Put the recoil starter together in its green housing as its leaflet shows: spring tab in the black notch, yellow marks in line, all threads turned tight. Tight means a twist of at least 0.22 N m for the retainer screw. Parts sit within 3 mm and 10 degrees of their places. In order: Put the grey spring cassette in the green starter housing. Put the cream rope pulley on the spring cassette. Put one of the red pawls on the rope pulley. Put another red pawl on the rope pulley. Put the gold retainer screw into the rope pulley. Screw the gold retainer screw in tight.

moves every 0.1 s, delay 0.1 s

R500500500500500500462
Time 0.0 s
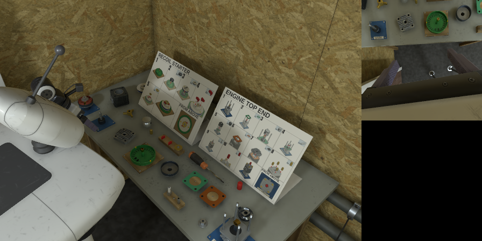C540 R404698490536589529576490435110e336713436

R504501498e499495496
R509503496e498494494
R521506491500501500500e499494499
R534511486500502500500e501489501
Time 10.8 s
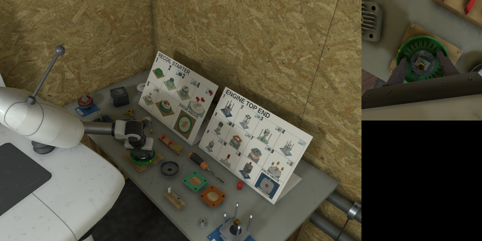C540 R453754506505593537599500487066e361693474

R501467501
R504461504
R511457511
R519457518
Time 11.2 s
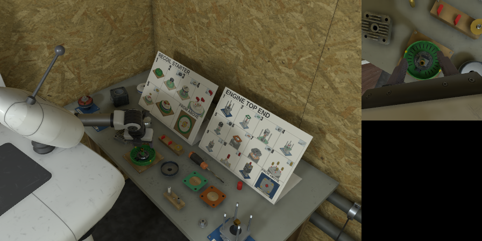C540 R454740507505593538599500487066e362687472

R525467522
R526480522
R521490517
R513496511
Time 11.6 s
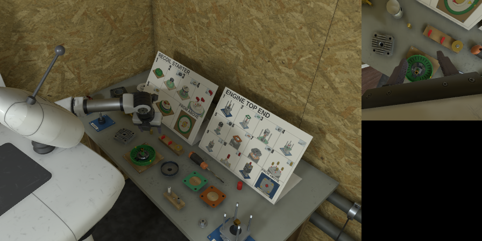C540 R464728516505593537599500487066e371680478

R505499505
hold
R500500500
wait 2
B500503500
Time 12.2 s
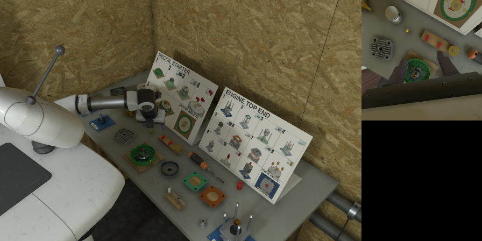C540 R466727518505593538599500487066e375680480

B501509500
B502516500
B503523500
B503529500
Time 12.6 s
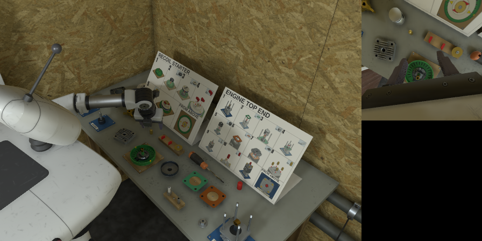C540 R463727521505593538599500487066e372680482

B504534500
B504537500
B505540500
B505542500
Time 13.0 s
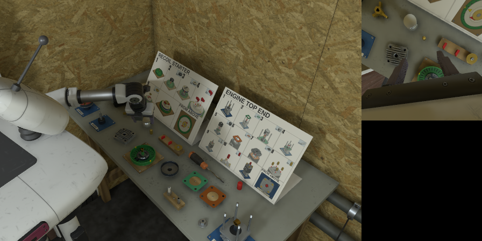C540 R453727531505593538599500487066e363680492

B505543500
B505542499
B505541499
B505538500
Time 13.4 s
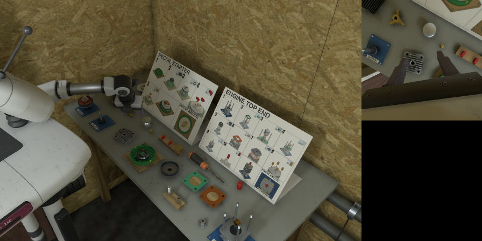C540 R440727543505593538599500487066e350680504

B504535500
B503530500
B503525500
B502518500
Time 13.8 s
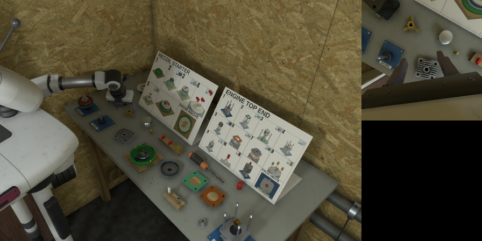C540 R430727553505593537599500487066e339680515

R501500500 B501512500
hold
hold
hold
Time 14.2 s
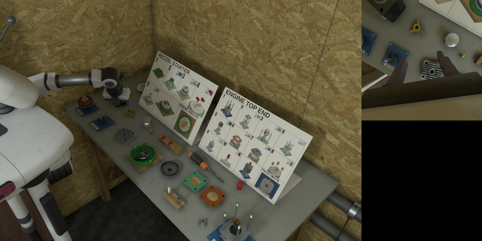C540 R427727556505593537599500487066e335680519

hold
hold
R499501512500501500503
R498502526501503500500
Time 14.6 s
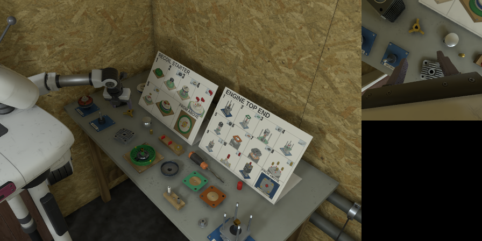C540 R427727556505593538599500487066e336680518

R497503544503508499500
R497504556504514499500
R497505564505518498500
R499505566506520498500
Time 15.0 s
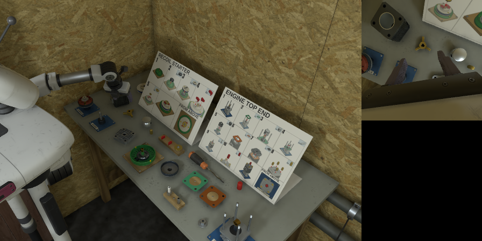C540 R426728575512591540596500473069e335684520

R502506567507521497500
R506507567507521497500
R511510566506520496500
R516512564506519496500
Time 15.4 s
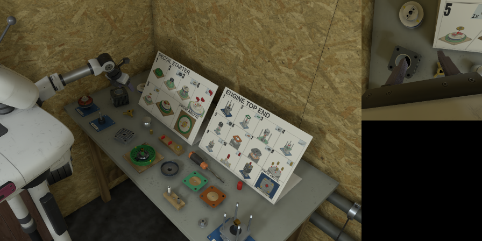C540 R426731603527587541584500446069e338695525

R522517561505516497500
R528522556504512497500
R532527547503507498500
R530529537
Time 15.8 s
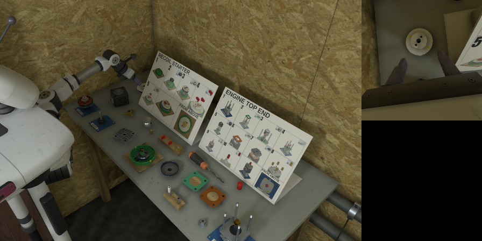C540 R435739627539583539571499430069e355704534

R522525522
R513520511
R506511504
hold
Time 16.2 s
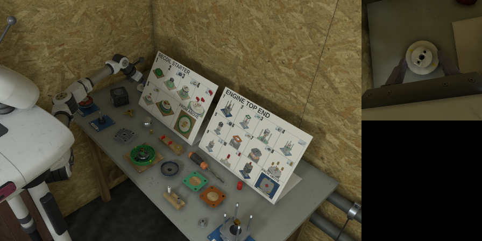C540 R443748636540583539570500429069e370710538

hold
hold
R503502504
R506505508
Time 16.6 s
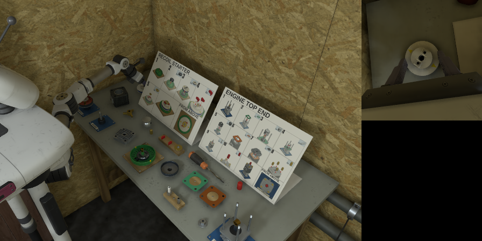C540 R443749636540583540570500429069e370710538

R506508506
R502509503
hold
hold
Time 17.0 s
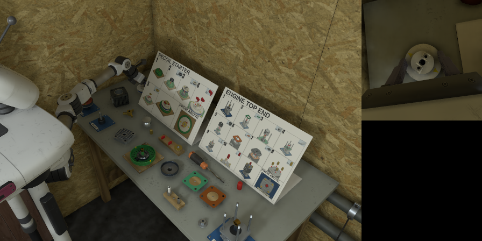C540 R445752638540583539570500429069e375711538

R500500500
hold
R500500500500500500460
R500500500500500500460
R500500500500500500460
R500500500500500500460
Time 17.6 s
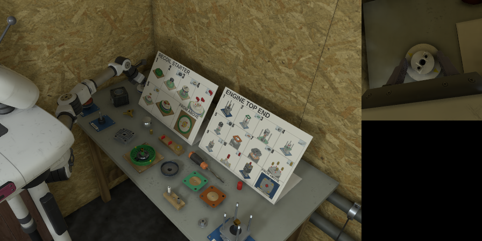C540 R445752638540583539570500429058e375712538

R500500500500500500460
R500500500500500500490
R500497500500500500490
R499484499500500500490
R497466497
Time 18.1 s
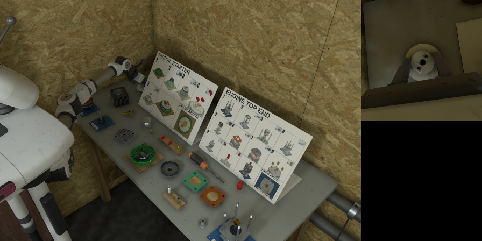C540 R445752638540583539570500429051e375711538

R491450490500499500500
R486444481500497500500
R481446471500495500500
R478452461499494500500
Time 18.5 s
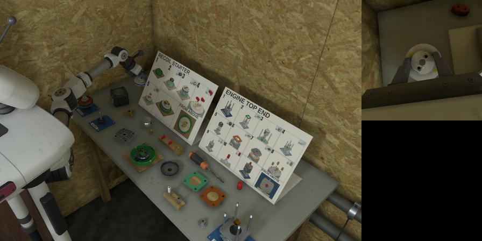C540 R442734634539583541572500430051e369702537

R479463451499493500500
R482472444499492500500
R487481439499491500500e458484479
R493487436499491500500
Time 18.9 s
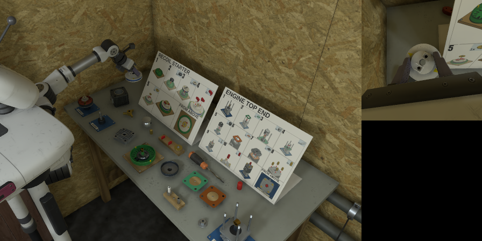C540 R434718615535583544578500438051e349692530

R500494434499490500500
R506499434499490500500
R512504434499490500500
R516507436499491500500
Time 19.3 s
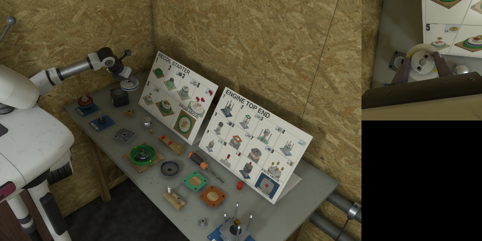C540 R433715588528583549586500450051e338685522

R521509437500491500500
R524510438500491500500e519492508
R527512440499491500500e529500516
R529513442499491500500e538500519
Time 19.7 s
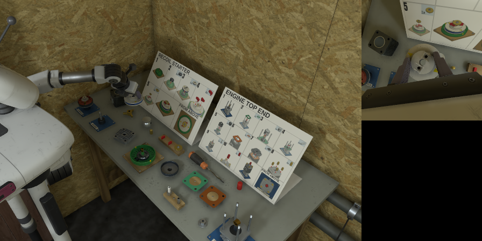C540 R442718562521583552592501462051e340679521

R531514444499491500500e548503522
R533515444500491500500e556500520
R534516446500492500500
R535516446500492500500
